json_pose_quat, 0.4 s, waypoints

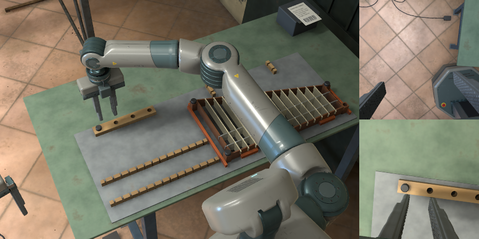R 739 -70 93, -1 0 -100, -21 -98 0, 36. L 505 366 238, 0 0 -100, 0 -100 0, 128. Base. Camera -139 324 1257, 49 -38 -79, -61 -79 0
{"right": {"position": [0.739, -0.070, 0.093], "rotation": [0.000, 0.994, -0.108, -0.003], "gripper": 0.036}, "left": {"position": [0.505, 0.366, 0.238], "rotation": [0.001, 1.000, 0.000, -0.001], "gripper": 0.128}, "base": [0.000, 0.000, 0.000]}

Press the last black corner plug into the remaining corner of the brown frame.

{"right": {"position": [0.756, -0.036, 0.056], "rotation": [-0.001, 0.994, -0.107, 0.002]}, "left": {"position": [0.505, 0.365, 0.238]}}
